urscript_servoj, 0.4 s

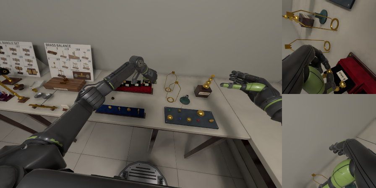R joints -4 46 31 137 51 -57 95, 452 -323 310, 68 70 -20, 72 -70 0, 96, tips 15 -12 123, 21 106 124, 4 106 125, -13 107 122, -28 104 102. L joints 69 9 -55 58 67 -67 -72, 650 4 100, 51 9 -86, 13 98 18, 2, tips 18 -33 107, 19 -57 108, 6 -43 68, -10 -41 61, -22 -40 55. Torso joints 444. Base. Camera 102 7 553, 68 8 -73, 11 -99 0
servoj([-0.0663, 0.7974, 0.5496, 2.3951, 0.8906, -0.9994, 1.6660]) # right
rq_move(0) # right
set_thumb([0.015, -0.012, 0.123]) # right
set_index([0.021, 0.106, 0.124]) # right
set_middle([0.004, 0.106, 0.125]) # right
set_ring([-0.013, 0.107, 0.122]) # right
set_little([-0.028, 0.104, 0.102]) # right
servoj([1.2022, 0.1549, -0.9579, 1.0115, 1.1721, -1.1770, -1.2650]) # left
rq_move(250) # left
set_thumb([0.018, -0.033, 0.107]) # left
set_index([0.019, -0.057, 0.108]) # left
set_middle([0.006, -0.043, 0.068]) # left
set_ring([-0.010, -0.041, 0.061]) # left
set_little([-0.022, -0.040, 0.055]) # left
set_torso([0.444])
set_base([0.000, 0.000, 0.0000])

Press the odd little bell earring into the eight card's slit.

servoj([1.2035, 0.1439, -0.9568, 0.9839, 1.1745, -1.1684, -1.2823]) # left
rq_move(254) # left
set_thumb([0.018, -0.034, 0.106]) # left
set_index([0.019, -0.054, 0.106]) # left
set_little([-0.021, -0.040, 0.055]) # left
set_base([0.000, 0.000, 0.0001])
